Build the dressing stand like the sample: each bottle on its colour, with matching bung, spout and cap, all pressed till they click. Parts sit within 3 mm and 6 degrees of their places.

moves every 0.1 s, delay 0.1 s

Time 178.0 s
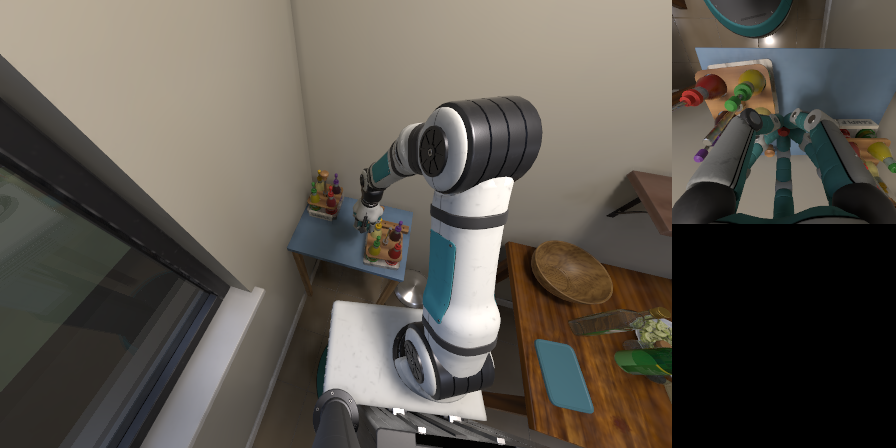C557 R528684368499600500466500594009t500488646i511496645m507510646r492510646l488496646e539543303

R543487482499497499500
R542493482
R541499482500498499500
R536505484500498499500
R530510486500498500500
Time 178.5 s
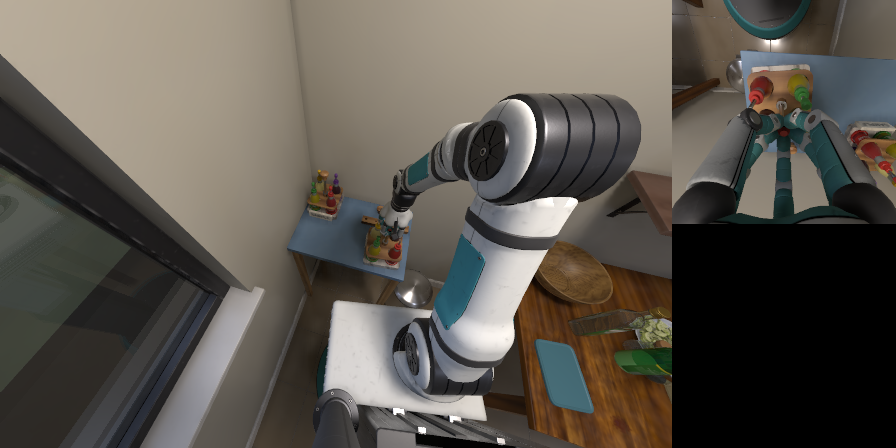C557 R550679359499600500461500592009t500488646i512496645m507510646r492510646l488496646e548537294

R521513490
R513512494500499499500
R506507497
hold
hold
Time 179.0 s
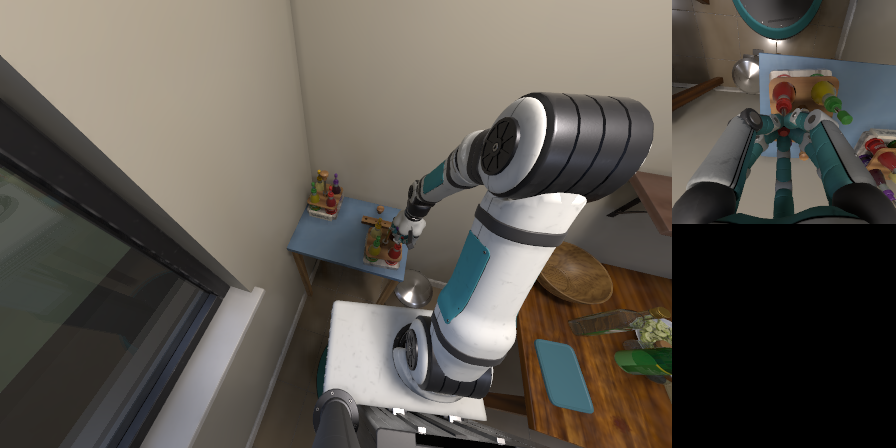C557 R559685354500600500459500591009t500488646i512496645m507510646r492510646l488496646e552539296

hold
hold
hold
R500500498
R499502498
R500504499
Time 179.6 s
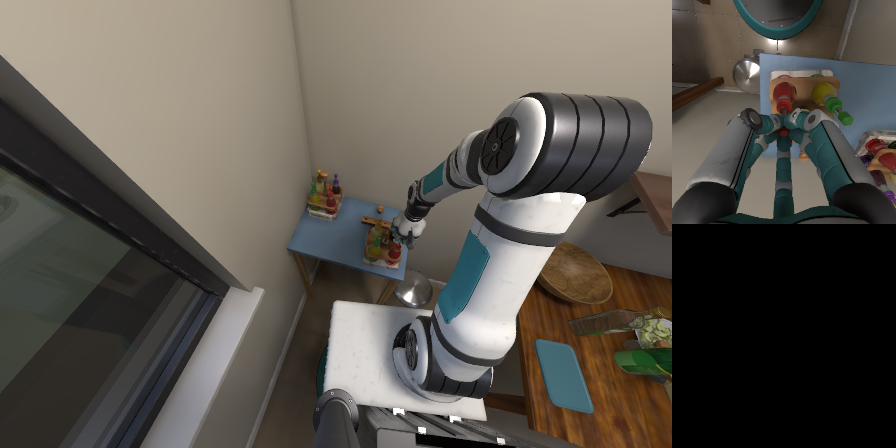C557 R559685354500600500459500591009t500488646i512496645m507510646r492510646l488496646e552539296

R501505499
R501505499
R501505498
R501505498
R501505499
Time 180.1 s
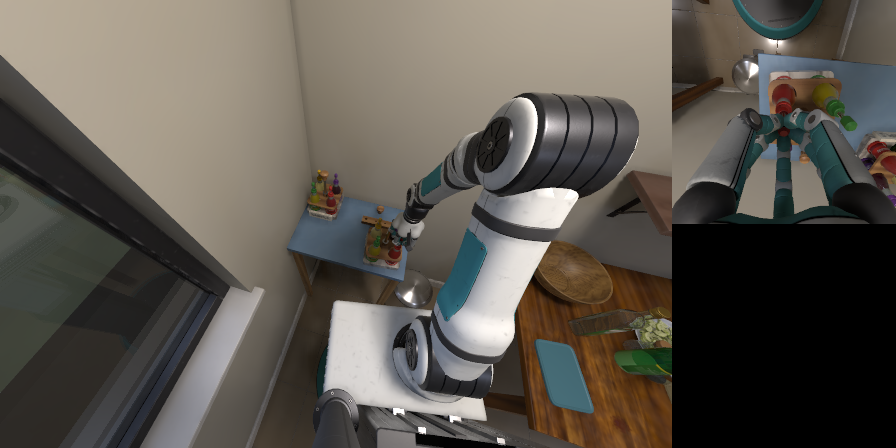C557 R559688354500600500459500591009t500488646i512496645m507510646r492510646l488496646e552540298

R500505499
R500504499
R500504498
Ri485508490m491485489r512485488l518505488
hold
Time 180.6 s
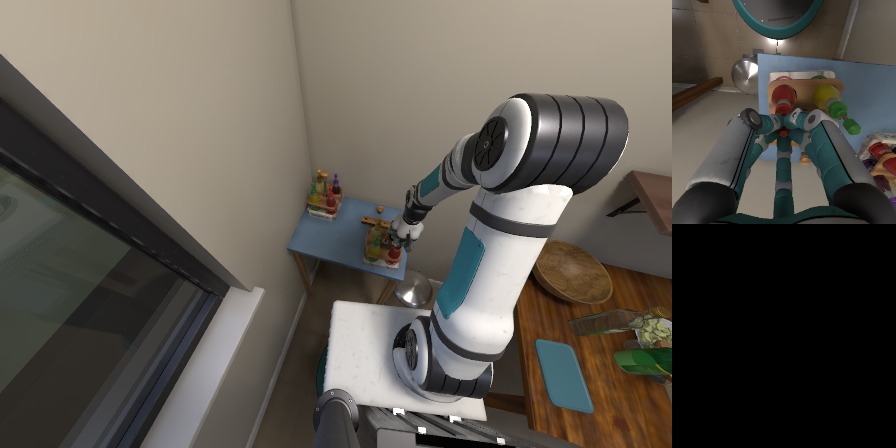C557 R559689355500600500459500591009t500488646i512496645m507510646r492510646l488496645e552541300

hold
R501500498t500508496i489505494m493490494r508490493l512504493
R501497498t500502499i497501499m498498499r502497499l503501499
Rt500499500i500500499m500500499r499500500l499500500
R500498499i500500499m500500499r500500499
Rt500500499i500500499m500500499r500500499l500500499
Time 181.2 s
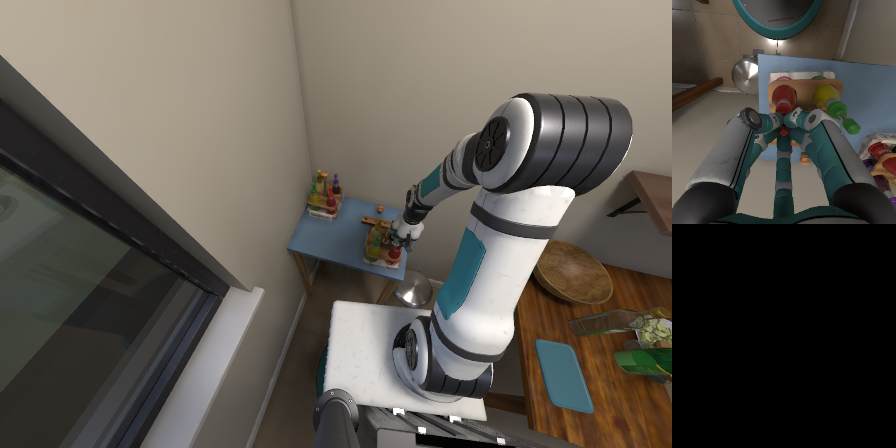C557 R559689354500600500459500591012t500486646i513495646m508511646r491511646l487496646e552540299

R501497499t500499499i501500499m500500499r500501499l500500499
R501492499t500497499i503499499m502503499r498503499l497499499
R501486499t500492500i508498500m505507500r495507500l492497500
R500482502500499500500t500489501i511497502m507510501r494509501l488496501
R500481507500498500500t500488501i512496501m508510501r493510501l488496501
